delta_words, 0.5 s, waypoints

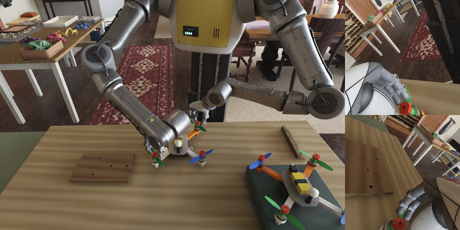R -89 628 594, 0 100 1, -70 -1 71, 30, tips 15 28 134, 26 74 135, 6 75 135, -11 43 71. L 105 627 789, 0 100 0, 71 0 -70, 31, tips 15 -27 134, 26 -74 135, 6 -74 135, -11 -43 71. Base. Camera 1532, -2 59 80, 100 3 0

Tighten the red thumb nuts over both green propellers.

R left 1 tipaway 0 close 1t500500500i500501500m500500500r500500500 L left 2 away 1 close 1m500499500r500500500 B500500500
